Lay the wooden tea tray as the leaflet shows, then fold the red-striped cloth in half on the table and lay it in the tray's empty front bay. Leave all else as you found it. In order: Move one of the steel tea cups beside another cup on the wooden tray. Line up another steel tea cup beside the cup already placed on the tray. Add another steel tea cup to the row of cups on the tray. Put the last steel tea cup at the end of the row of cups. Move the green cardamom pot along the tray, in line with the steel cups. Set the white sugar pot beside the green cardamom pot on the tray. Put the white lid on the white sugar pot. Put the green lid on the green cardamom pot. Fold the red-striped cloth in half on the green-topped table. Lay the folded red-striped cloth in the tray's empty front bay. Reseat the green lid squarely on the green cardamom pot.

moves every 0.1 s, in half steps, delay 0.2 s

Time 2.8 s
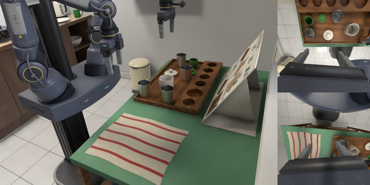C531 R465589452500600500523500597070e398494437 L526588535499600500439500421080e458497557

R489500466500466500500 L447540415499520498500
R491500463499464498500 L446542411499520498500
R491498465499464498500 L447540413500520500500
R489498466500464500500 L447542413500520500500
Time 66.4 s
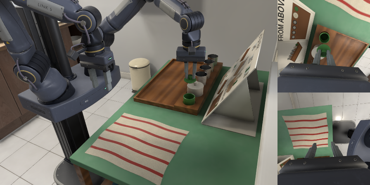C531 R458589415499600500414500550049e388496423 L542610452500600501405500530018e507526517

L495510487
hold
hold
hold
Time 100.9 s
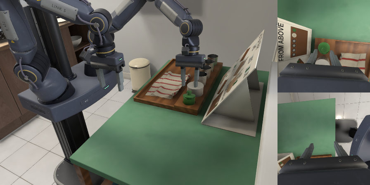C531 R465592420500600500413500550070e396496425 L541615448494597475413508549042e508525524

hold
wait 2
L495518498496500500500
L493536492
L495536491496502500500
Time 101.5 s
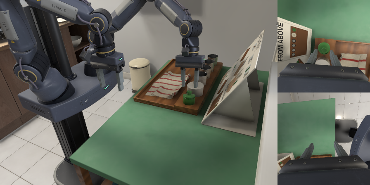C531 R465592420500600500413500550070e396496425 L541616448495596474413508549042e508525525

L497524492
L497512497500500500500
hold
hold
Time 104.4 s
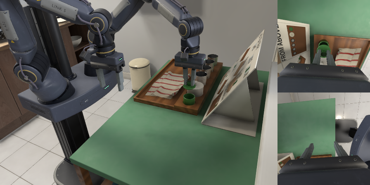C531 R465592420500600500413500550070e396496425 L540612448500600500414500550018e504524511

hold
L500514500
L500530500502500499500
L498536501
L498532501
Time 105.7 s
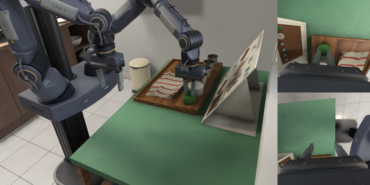C531 R465592420500600500413500550070e396496425 L541624448500600500414500550018e507529508

L498498501500500500524
hold
hold
hold
hold
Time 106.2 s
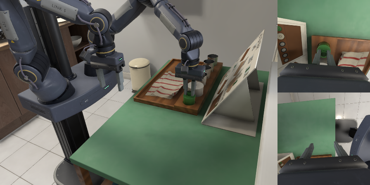C531 R465592420500600500413500550070e396496425 L541624448500600500414500550041e507529508

hold
L498496501
L498486501
L498470501e497494510
Re505500507 L499448503
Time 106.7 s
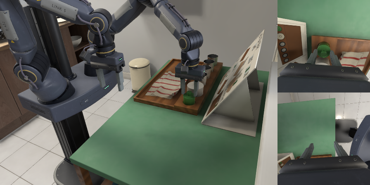C531 R465592420500600500413500550070e396496425 L541623448500600500414500550042e507528508

L496430506
L484422519
L473424536
L459436556
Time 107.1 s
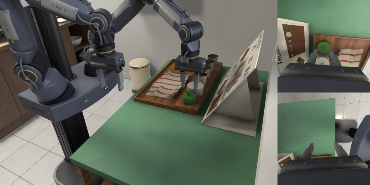C531 R465592420500600500413500550070e396496426 L540612448500600500414500550042e503522513

L450454567
L446462573
L447466571
L458474558
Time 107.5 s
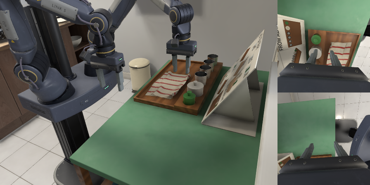C531 R465592420499600500413500550070e396496426 L531599461500600500414500550042e494510527

L468480541
L484490519
L494496507
hold
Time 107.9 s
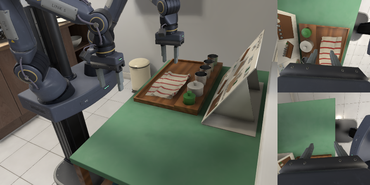C531 R465592420499600500413500550070e396496426 L523594472500600500413500550042e487505535

hold
hold
hold
hold
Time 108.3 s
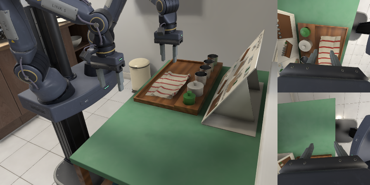C531 R465592420499600500413500550070e396496426 L523594472500600500414500550042e488505535

hold
hold
hold
hold
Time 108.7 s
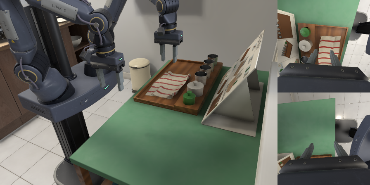C531 R465592420500600500413500550070e396496426 L523594472500600500413499550042e488505535

hold
hold
hold
hold
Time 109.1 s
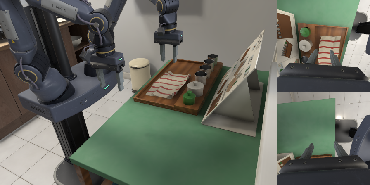C531 R465592420500600500413500550070e396496426 L523594472500600500413499550042e488505535

done
